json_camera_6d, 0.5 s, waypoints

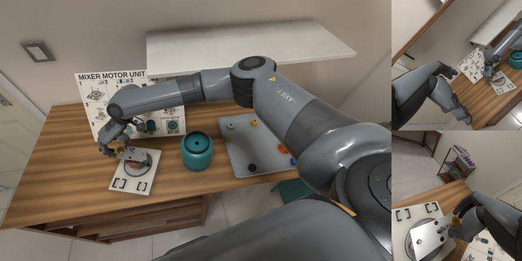R -281 69 649, 1 60 80, -89 37 -27, 35, tips 17 20 123, 26 72 124, 6 72 124, -13 40 66. L -423 -47 164, -1 60 80, -1 80 -60, 96, tips 17 13 122, 29 -106 123, 6 -107 125, -18 -107 121. Base. Head -20 54. Camera 1590, 0 -59 -80
{"right": {"position": [-0.281, 0.069, 0.649], "rotation": [0.460, 0.711, -0.532, -0.888, 0.372, -0.271], "gripper": 0.035, "thumb": [0.017, 0.020, 0.123], "index": [0.026, 0.072, 0.124], "middle": [0.006, 0.072, 0.124], "ring": [-0.013, 0.040, 0.066]}, "left": {"position": [-0.423, -0.047, 0.164], "rotation": [1.000, 0.012, 0.001, -0.009, 0.804, -0.595], "gripper": 0.096, "thumb": [0.017, 0.013, 0.122], "index": [0.029, -0.106, 0.123], "middle": [0.006, -0.107, 0.125], "ring": [-0.018, -0.107, 0.121]}, "base": [0.000, 0.000, 0.000], "head": [-0.343, 0.935]}

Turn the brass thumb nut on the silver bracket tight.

{"right": {"position": [-0.282, 0.067, 0.650], "rotation": [0.919, 0.318, -0.231, -0.393, 0.744, -0.540], "gripper": 0.025, "thumb": [0.017, 0.025, 0.123], "index": [0.025, 0.067, 0.125], "middle": [0.006, 0.067, 0.125], "ring": [-0.013, 0.040, 0.066]}, "left": {"position": [-0.424, -0.047, 0.164], "rotation": [1.000, 0.011, 0.001, -0.009, 0.804, -0.595], "gripper": 0.096, "thumb": [0.017, 0.013, 0.122], "index": [0.029, -0.106, 0.123], "middle": [0.006, -0.107, 0.125], "ring": [-0.018, -0.107, 0.121]}, "base": [0.000, 0.000, -0.001], "head": [-0.343, 0.935]}
